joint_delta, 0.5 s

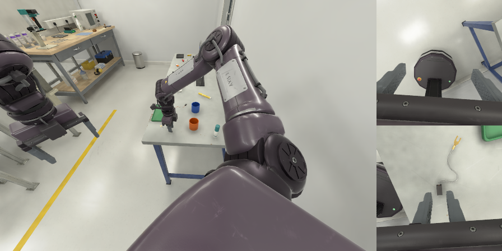R joints -60 139 22 87 -44 24 103, 518 -387 36, 0 0 -100, 48 -88 0, 23. L joints 129 2 -115 76 -78 43 159, 512 -7 285, 0 0 -100, 0 -100 0, 110. Torso joints 745. Camera 108 -63 606, 44 -52 -73, -76 -65 0

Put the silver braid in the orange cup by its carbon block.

R461501507482525487502500 L500501500501500500500500
